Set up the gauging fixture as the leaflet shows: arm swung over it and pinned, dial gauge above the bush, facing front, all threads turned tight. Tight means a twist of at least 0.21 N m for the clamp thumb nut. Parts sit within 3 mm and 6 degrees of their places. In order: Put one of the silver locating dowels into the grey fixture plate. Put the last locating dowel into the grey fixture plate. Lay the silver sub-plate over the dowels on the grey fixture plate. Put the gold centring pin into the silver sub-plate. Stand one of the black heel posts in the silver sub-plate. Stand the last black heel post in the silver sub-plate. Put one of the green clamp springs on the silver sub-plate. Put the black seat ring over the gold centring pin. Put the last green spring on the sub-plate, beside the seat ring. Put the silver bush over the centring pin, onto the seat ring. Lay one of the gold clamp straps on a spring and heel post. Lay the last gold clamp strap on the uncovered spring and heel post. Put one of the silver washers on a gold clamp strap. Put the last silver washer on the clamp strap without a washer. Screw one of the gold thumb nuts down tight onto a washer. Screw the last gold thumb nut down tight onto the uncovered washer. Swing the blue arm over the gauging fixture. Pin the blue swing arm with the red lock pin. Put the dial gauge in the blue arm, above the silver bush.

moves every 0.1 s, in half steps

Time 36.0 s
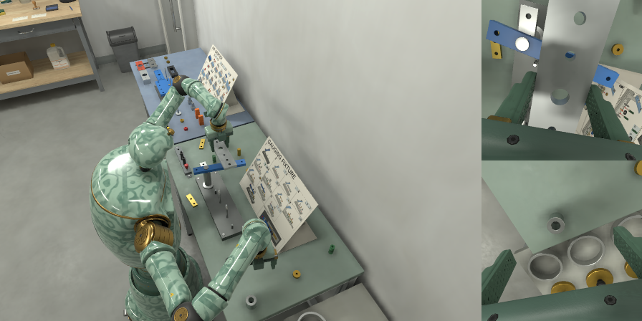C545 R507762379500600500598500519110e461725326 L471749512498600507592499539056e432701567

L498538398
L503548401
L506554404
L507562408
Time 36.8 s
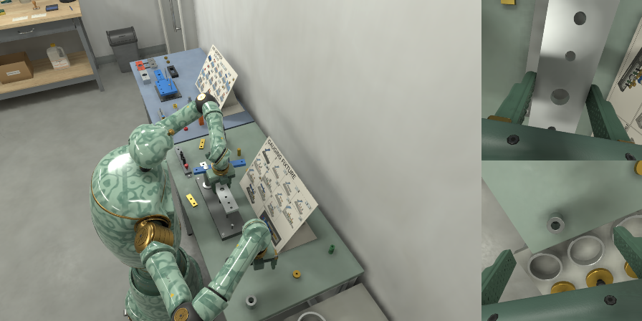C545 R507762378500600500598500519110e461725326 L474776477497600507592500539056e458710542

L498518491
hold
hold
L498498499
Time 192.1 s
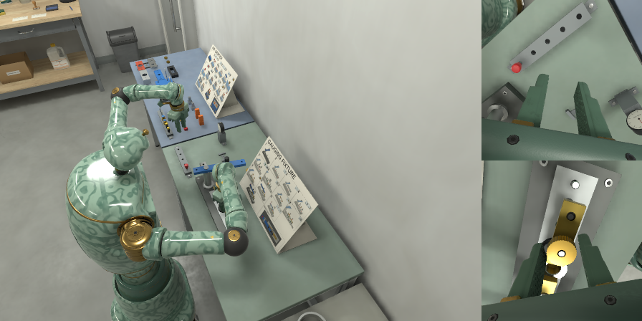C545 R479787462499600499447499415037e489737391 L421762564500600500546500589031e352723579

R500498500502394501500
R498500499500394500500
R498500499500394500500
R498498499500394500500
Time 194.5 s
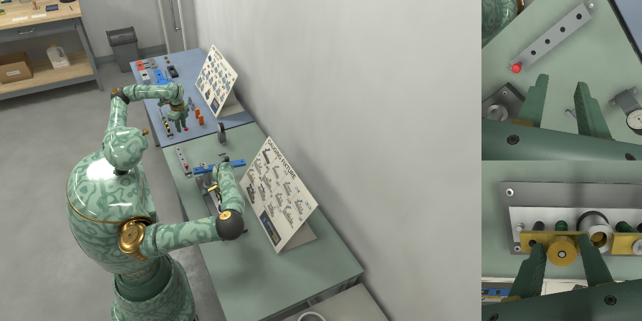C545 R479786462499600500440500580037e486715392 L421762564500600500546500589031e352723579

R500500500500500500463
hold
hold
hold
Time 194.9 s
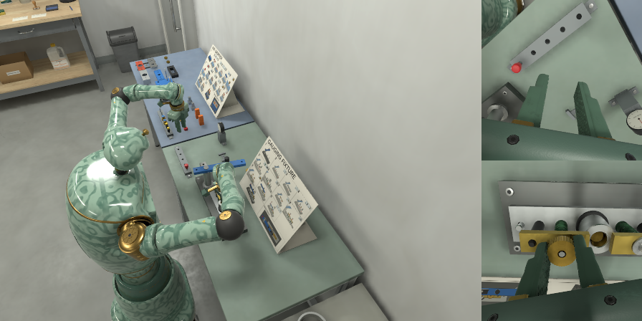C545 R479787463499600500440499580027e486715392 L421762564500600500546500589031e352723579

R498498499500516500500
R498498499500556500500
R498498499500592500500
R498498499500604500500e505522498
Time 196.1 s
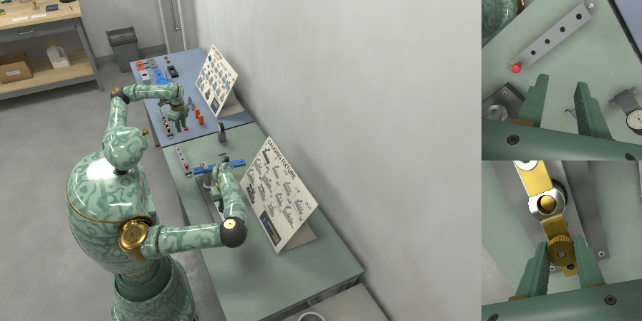C545 R479787463500600500596500527027e488724391 L421762564500600500546500589031e352723579

R499498497498606499500
R499498497499606502500
R499498497499606502500
R499498497499606502500
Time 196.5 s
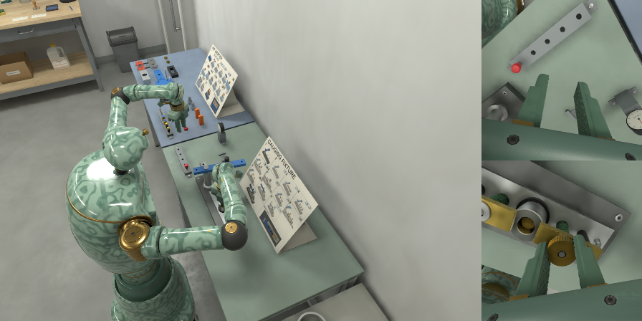C545 R479787463500600500582500443027e489728390 L421762564500600500546500589031e352723579

R499498497499606502500
R499498497499606502500
R499498497499606502500
R499498497500606500500
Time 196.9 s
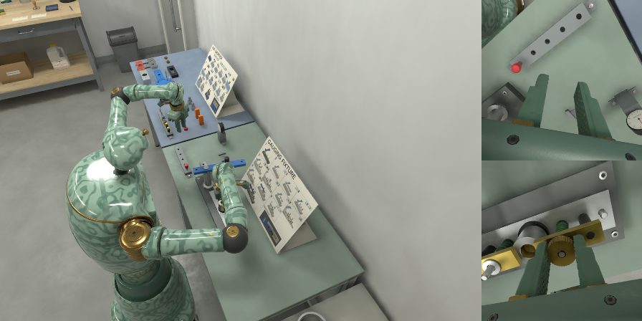C545 R479787463500600500518500402027e489732390 L421762564500600500546500589031e352723579

R499498497500608500500
R499498497500608500500
R498498499500606500500
R498498499499606502500
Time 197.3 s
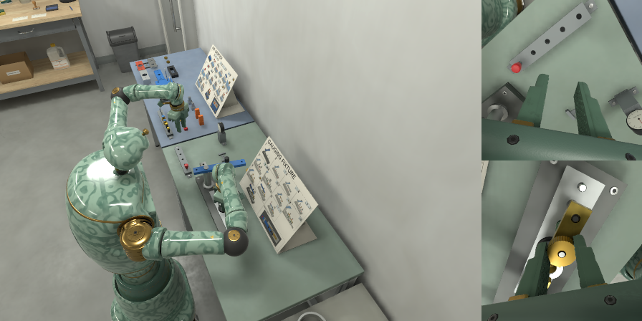C545 R479787463500600500443500418027e489737391 L421762564500600500546500589031e352723579

R500498500499604502500
R500498500500604500500
R500498500500606500500
R500498500500606500500
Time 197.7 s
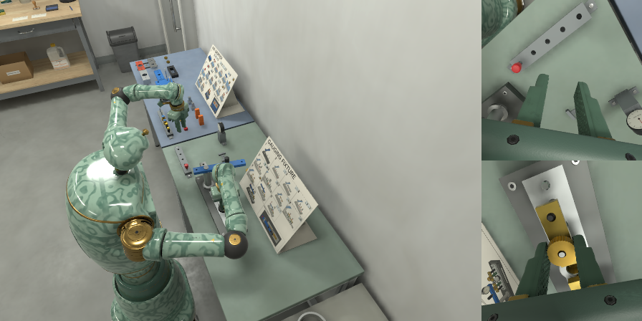C545 R479787462500600500402499482027e489743391 L421762564500600500546500589031e352723579

R500498500500590500500
R500498500500550500500
hold
hold
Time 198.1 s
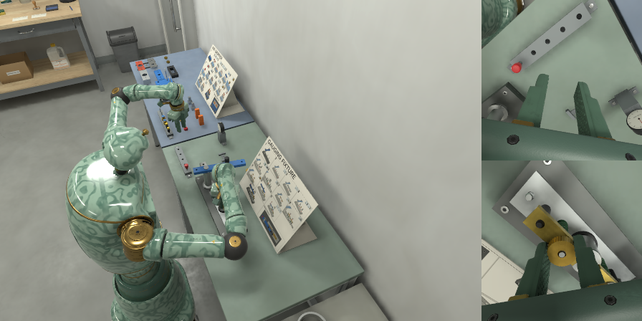C545 R479787462500600500401500514027e489746392 L421762564500600500546500589031e352723579

R502498501500500500510
hold
R500498500500496500500
R498498499500464500500
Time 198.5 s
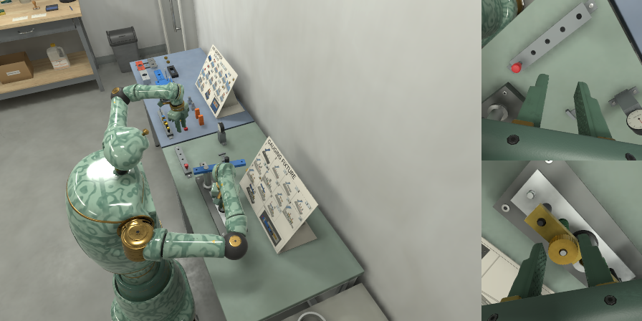C545 R480787463500600500401500510037e489745392 L421762564500600500546500589031e352723579

R499500497500422500500
R499500497500400500500
R498498499500394500500
R498498499500394500500
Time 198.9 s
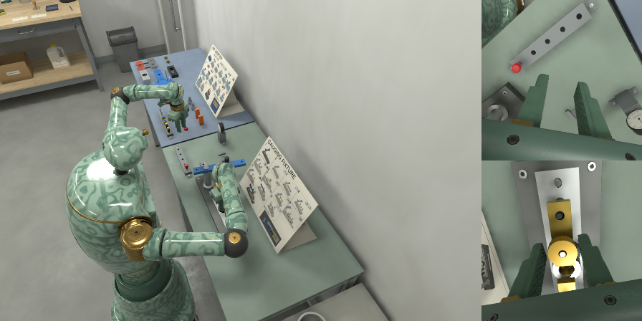C545 R479787463499600500419499441037e489740391 L421762564500600500546500589031e352723579

R498500499500394500500
R498500499500394500500
R500498500500394500500
R500498500500396500500
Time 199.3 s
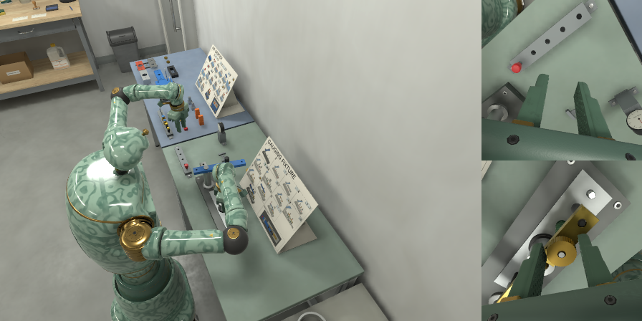C545 R480787462500600499475499403037e489734391 L421762564500600500546500589031e352723579

R498498499500394500500
R498498499502394501500
R500500500502394501500
R500500500500394500500
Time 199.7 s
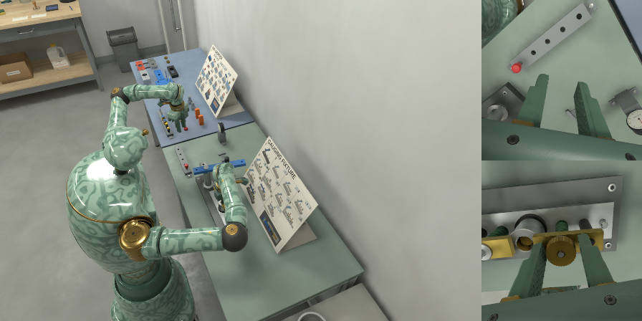C545 R480787463499600500559500419037e489729390 L421762564500600500546500589031e352723579

R500498500500394500500
R498498499500394500500
R498498499500396500500
R498500499500396500500
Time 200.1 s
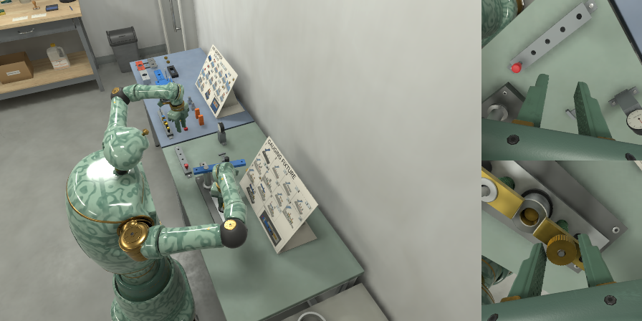C545 R480787463500600499599500484037e489725391 L421762564500600500546500589031e352723579

R500500500502394501500
R500498500502394501500
R500498500500394500500
R498500499500394500500
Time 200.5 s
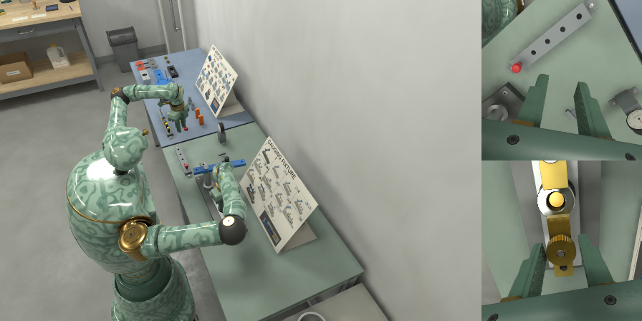C545 R480787463500600500581500558037e488721391 L421762564500600500546500589031e352723579

R498498499502394501500
R501498498502394501500
R500498500500398500500
R498500499500430500500
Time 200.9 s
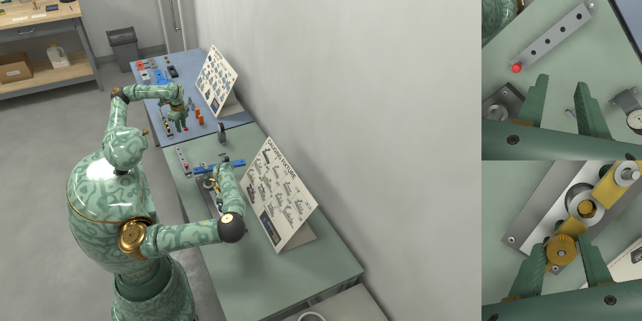C545 R480787463499600500527500596037e487718392 L421762564500600500546500589031e352723579

R498500499500470500500
hold
R500498500500500500463
hold
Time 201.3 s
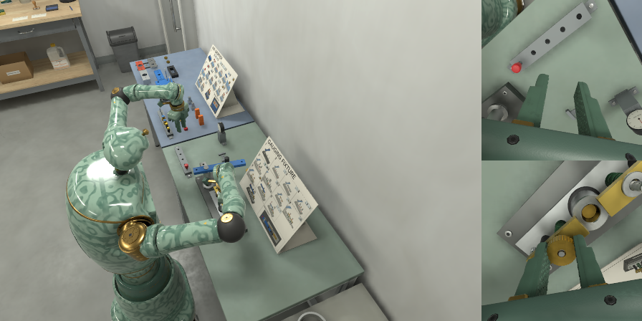C545 R480787463499600500513500599028e487718392 L421762564500600500546500589031e352723579

hold
hold
R500498500500504500500
R500498500500536500500
R500498500500576500500
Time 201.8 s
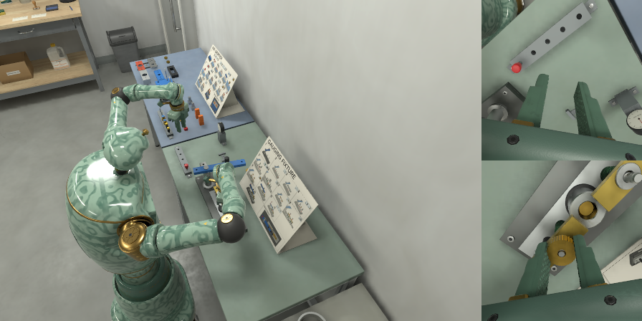C545 R480787463499600500524500597027e487718392 L421762564500600500546500589031e352723579

R500498500500600500500
R500498500498606499500
R500498500498606499500
R500498500500606500500
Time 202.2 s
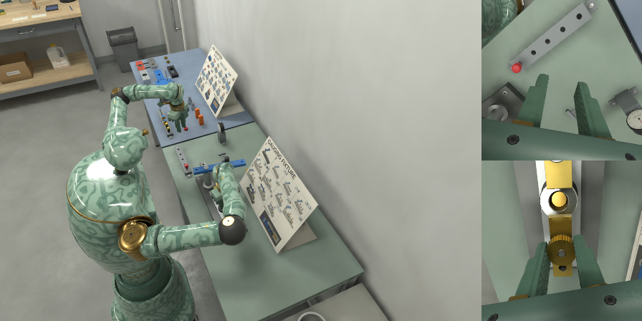C545 R480787463500600500589500546027e488721391 L421762564500600500546500589031e352723579

R500498500500606500500e504526500
R500498500500606500500
R500498500500606500500
R502498501500606500500
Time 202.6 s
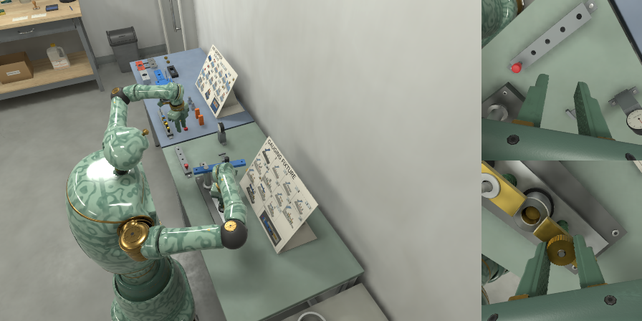C545 R479787463500600500595500470027e489726391 L421762564500600500546500589031e352723579

R502498501500606500500
R502498501500606500500
R502498501500606500500
R502498501500606500500
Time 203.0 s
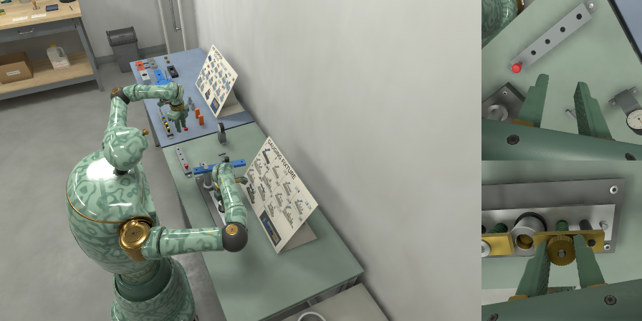C545 R479787463500600500546500411027e489730391 L421762564500600500546500589031e352723579

R502498501500606500500
R502498501500606500500
R503498499500606500500
R503498499500606500500
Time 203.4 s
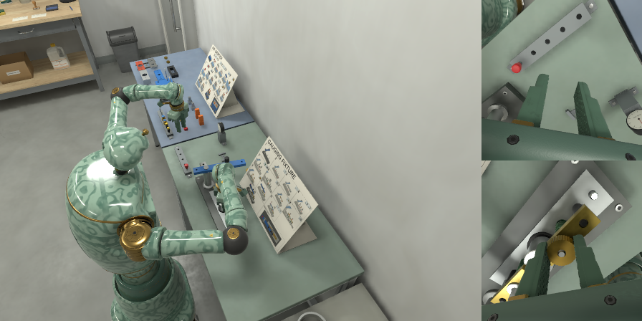C545 R479787463500600500470500404027e489735391 L421762564500600500546500589031e352723579

R503498499500606500500
R503498499500606500500
R503498499500608500500
R503498499500604500500
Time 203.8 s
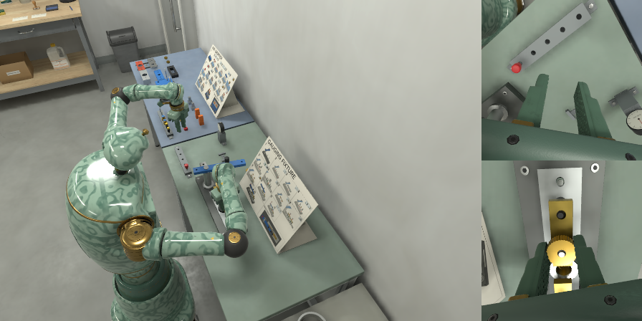C545 R479787463500600500412499453027e489740391 L421762564500600500546500589031e352723579

R503498499500572500500
R503498499500532500500
hold
hold
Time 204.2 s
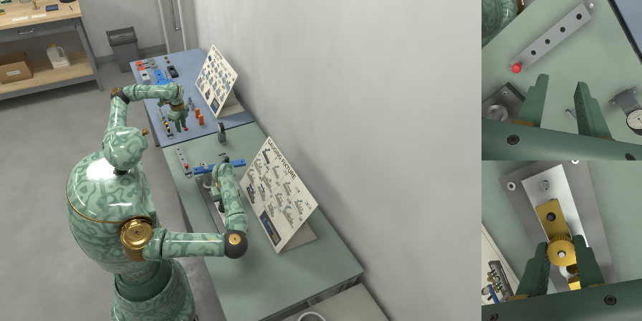C545 R479787463499600500404499473027e489742391 L421762564500600500546500589031e352723579

R500500500500500500500
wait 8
R500498500500500500511
R502498501
R503498499
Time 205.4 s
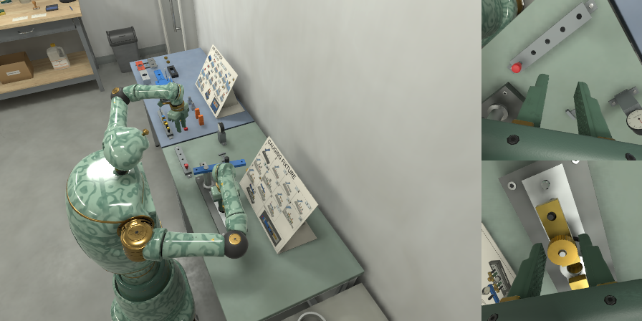C545 R480787463499600500404499473038e489742391 L421762564500600500546500589031e352723579

hold
R498498499500502500500
hold
hold
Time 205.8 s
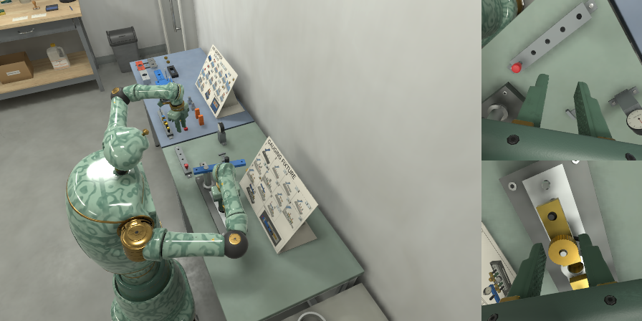C545 R480787463499600500403499474038e489742391 L421762564500600500546500589031e352723579

hold
R500470496 L541518485499510497522
R503442488 L584536474496520494500
R513442455 L604544467494524493500
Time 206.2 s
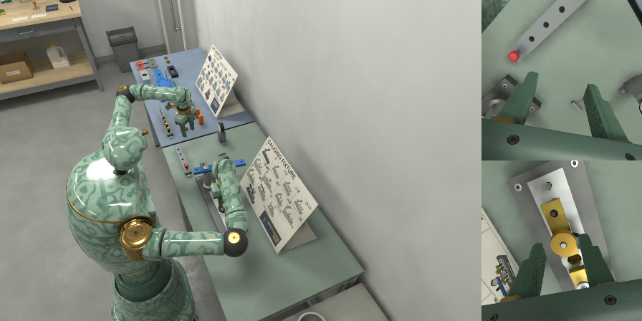C545 R480780461500600500403500474038e489738391 L432767561502600498554500584053e360720580

R519456421 L602544466495524491500
R521464402 L601544464495524491500
R522470400 L601544464495524491500
R524474401 L602544466493524490500
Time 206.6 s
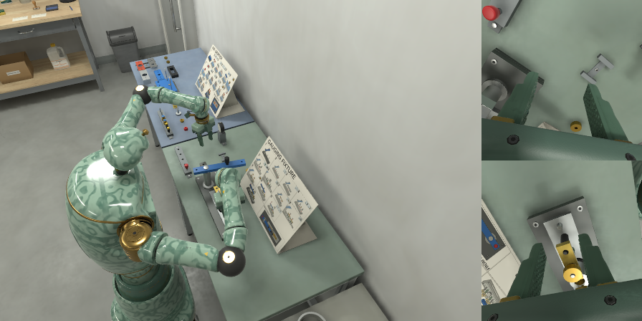C545 R484773443499600501403500474038e487733372 L451775555505600495566501575053e379720578

R522474400 L602544466493524490500
R523472399498500499500 L600544466493524490500
R523472399 L599544465495522491500e589526467
R523472399 L600546466495522491500e588528460
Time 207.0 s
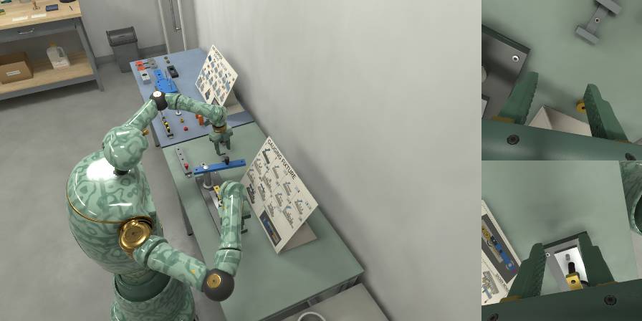C545 R490766420500600501403500474038e479730352 L475786547508599488579501561053e399725572

R523474399 L600544466492524492500
R523476399 L600544467492522492500
R522478400 L597548468494518493500
R524488401 L588554469494522493500
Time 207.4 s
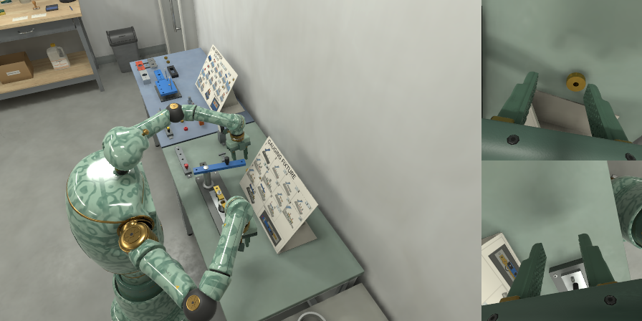C545 R495761398500600501403500474038e467729337 L496796540509598481588501547053e418734560

R522498409 L573556473494524493500
R512504444 L541538485496516494500
R503502479
L501500503
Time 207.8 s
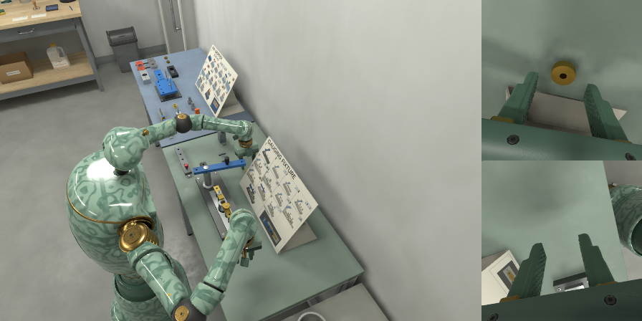C545 R497762389500600501403500474038e460730330 L504802538509597478592500538053e427741550

hold
L501502498
L502518495
L503536493
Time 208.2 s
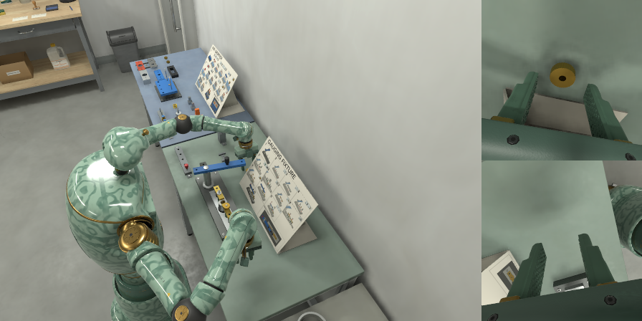C545 R497762389500600501403500474038e460730331 L504805537509597478592500538053e427742550

L502538496
L500530500
L500516500
hold
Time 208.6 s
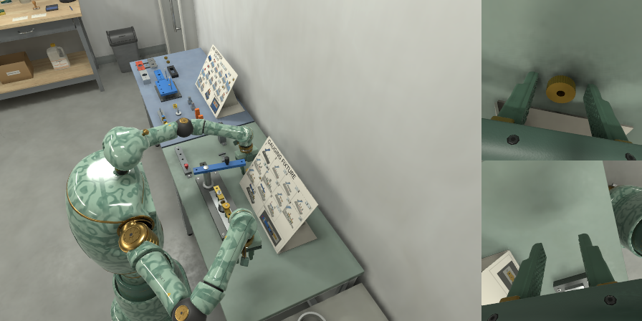C545 R497762389500600500403500474038e460730331 L504811537510597478592500539053e428746548

L498498499
L498498499500500500460
L500498500500500500460
L500498500500500500460
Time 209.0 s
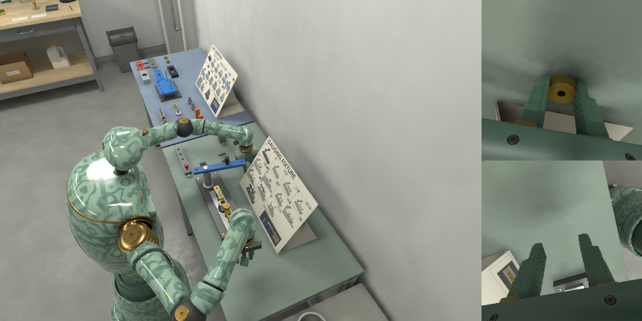C545 R497762389500600501403500474038e460730331 L504811537510597478592500538027e428746548

hold
L498498499
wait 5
L500462500500492500500
L500424500500484500500e492450518
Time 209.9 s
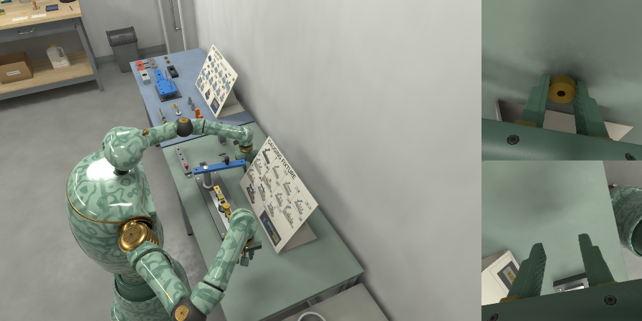C545 R498762389500600500403500474038e460730331 L505808537510597478591500541027e427744549

L499400502500474500500e491434520
L499396502499468502500e489436515
L501394498499464502500e490438509
L499400493499464502500e487438505
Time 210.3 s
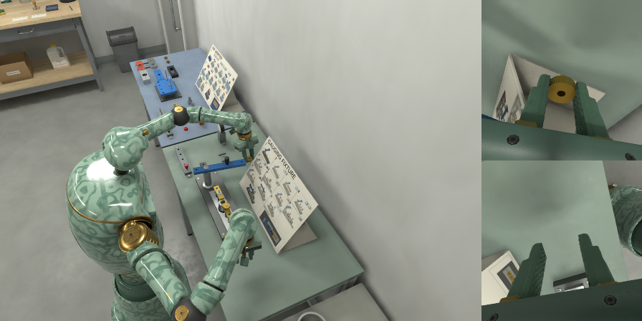C545 R497762389500600500403500474038e460730331 L505787537515597481580500560027e425731553

L495410481500464500500
L492424468500464500500
L488440453499464502500
L485456439499464502500
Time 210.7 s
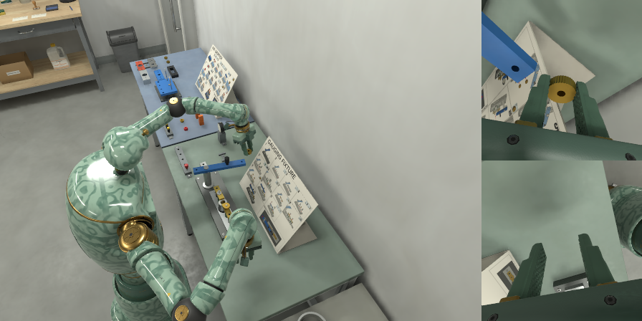C545 R497762389500600500403500474038e460730331 L503770530519597486561499579027e422719553

L481472424500464500500
L476484411498466499500
L473494403497466501500e503458473
L469500401499466502500e511456461
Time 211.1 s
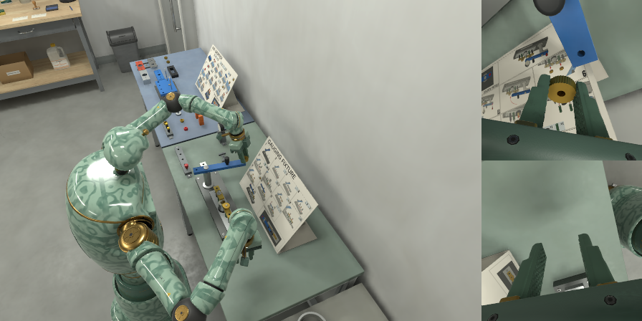C545 R497762389500600500403500474038e460730331 L499767512523597491538500593027e422710549

L464504403499466502500e508454458
L454508410499466502500
L445512426499464502500
R500498500 L437516440500464500500
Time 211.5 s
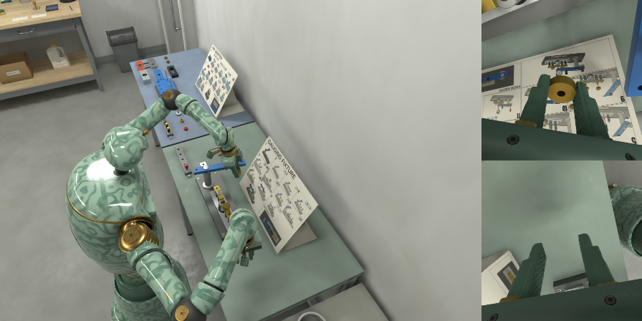C545 R497762389500600500403500474038e460730331 L490769494524597498513499599027e423700540

L428524455500466500500
L419532466499468502500
L427540477499468502500
L444544484499468502500
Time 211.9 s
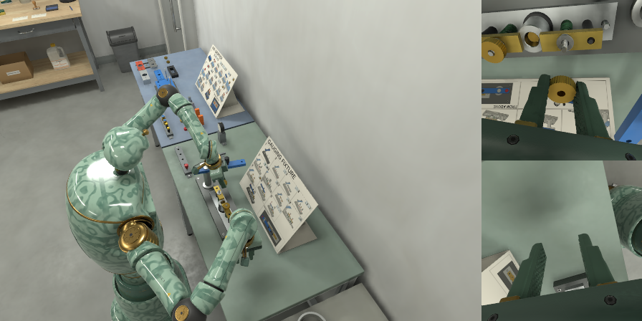C545 R497762389500600501403500474038e460730331 L475776486524597504488499599027e420692535

L469528491499478502500
L488508497
hold
hold
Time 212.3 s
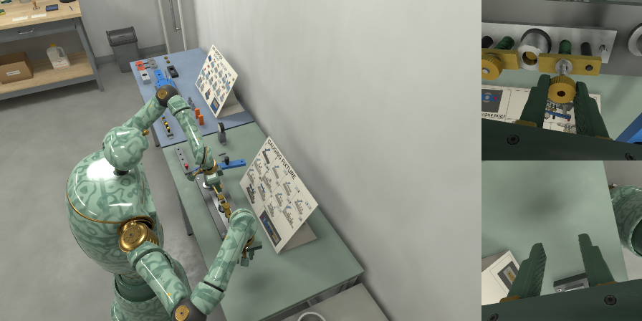C545 R498762389500600501403500474038e460730331 L471779485523597506478500598027e421691532

L500500500
L498504499
L498508499501500498500
L498510499
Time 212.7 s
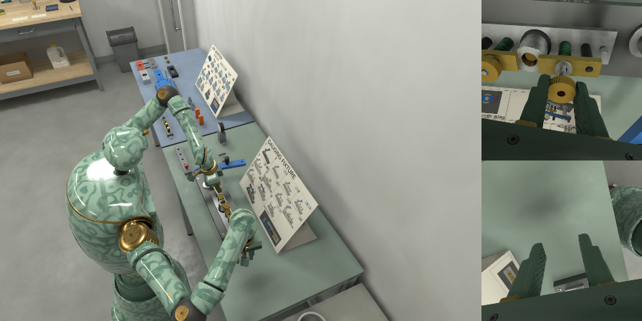C545 R498762389500600501403500474038e460730331 L471780485523597505478500598027e421691532

L498508499
L498506499
L498506499
L497506501
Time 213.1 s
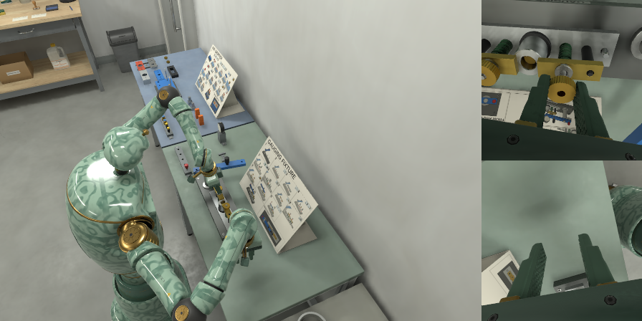C545 R498762389500600501403500474038e460730331 L471782484524597506478500598027e422692531

L497508501
L498510499
L498510499
L500506500
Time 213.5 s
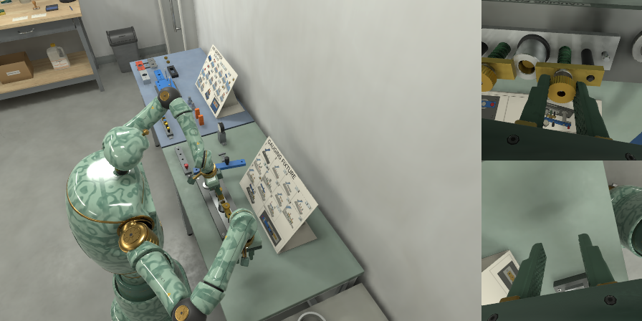C545 R498762389500600501403500474038e460730331 L470784484524597506478500598027e423693531

L500504500
L500504500
hold
hold
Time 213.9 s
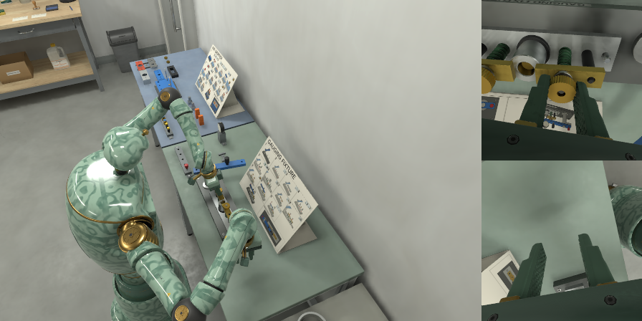C545 R497762389500600501403500474038e460730331 L471785484524597506478500598027e423693531

L500502500500500500510
hold
hold
hold
hold
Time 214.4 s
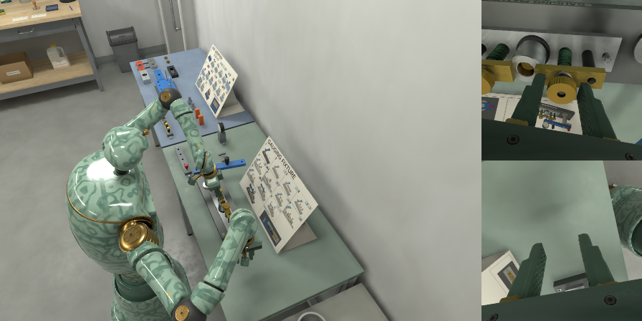C545 R498762389500600501403500474038e460730331 L471786484524597506478500598037e423693531

L497498501499500513500
L497498501496500524500
L500498500493500530500
L498498499493500532500
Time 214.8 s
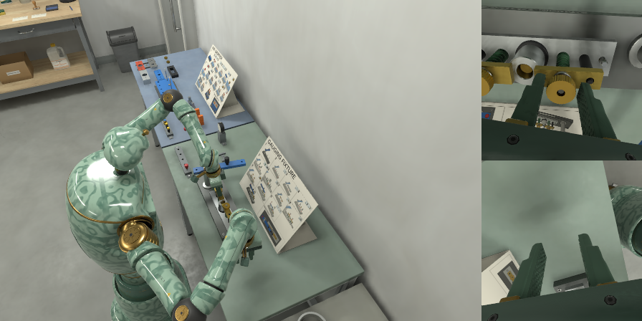C545 R498762389500600501403500474038e460730331 L470785485510599503478499598037e425697532

L498498499495500522500
L498498499
hold
hold
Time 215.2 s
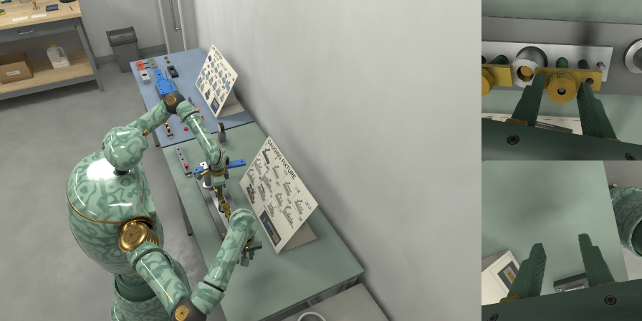C545 R498762389500600501403500474038e460730331 L470785484500600501478499598037e427700533

L500500500500500500463
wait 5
L498502499
hold
hold
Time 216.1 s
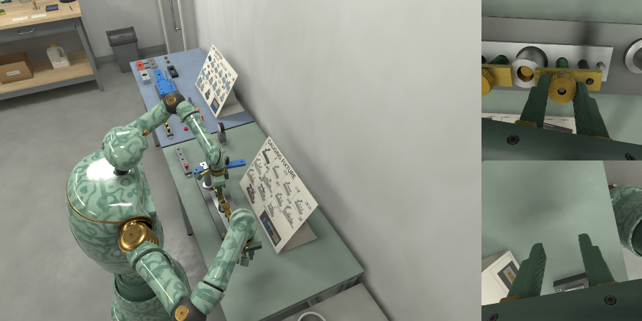C545 R498762389500600501403500474038e460730331 L470785484500600501478499598027e427700533

L498502499500544500500
L498502499500590500500e507534525
L498502499500610500500
L498502499500610500500
